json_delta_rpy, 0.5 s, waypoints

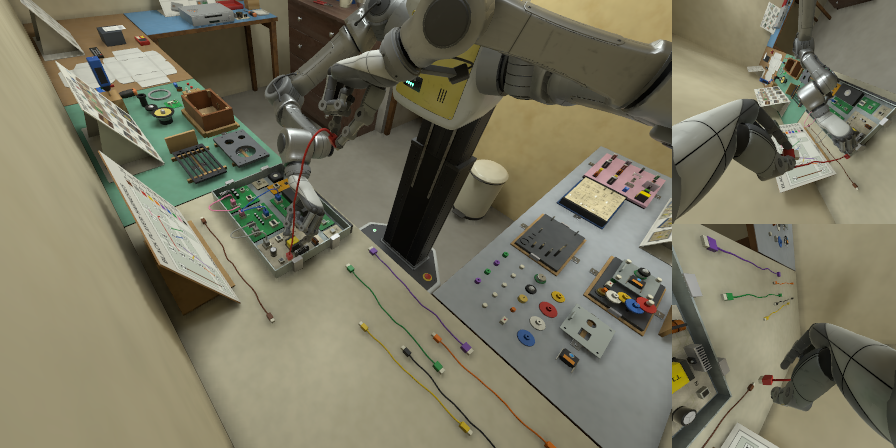R 624 67 153, 67 18 -72, -26 97 0, 18, tips 15 26 134, 17 75 135, 7 47 80, -11 44 71. L 587 150 476, 42 -4 -91, 8 100 0, 3, tips 16 -36 134, 21 -61 136, 7 -49 67, -11 -47 60. Base. Camera 896 491 760, -47 -48 -74, -77 63 7

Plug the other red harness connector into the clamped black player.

{"right": {"position": {"x": 0.0, "y": -0.1, "z": 0.0}, "thumb": {"thumb_x": 0.3, "thumb_y": -0.1, "thumb_z": 0.0}, "index": {"index_x": -0.1, "index_y": 0.0, "index_z": 0.0}, "middle": {"middle_x": 0.0, "middle_y": -0.4, "middle_z": -0.5}, "ring": {"ring_x": 0.0, "ring_y": 0.0, "ring_z": 0.1}}, "left": {"position": {"x": -0.3, "y": 0.6, "z": 0.0}, "grip": 0.00, "thumb": {"thumb_x": 5.0, "thumb_y": -20.0, "thumb_z": -7.0}, "index": {"index_x": 0.4, "index_y": 20.2, "index_z": -8.4}, "middle": {"middle_x": 0.0, "middle_y": 0.0, "middle_z": 0.1}, "ring": {"ring_x": 0.0, "ring_y": 0.0, "ring_z": 0.1}}}
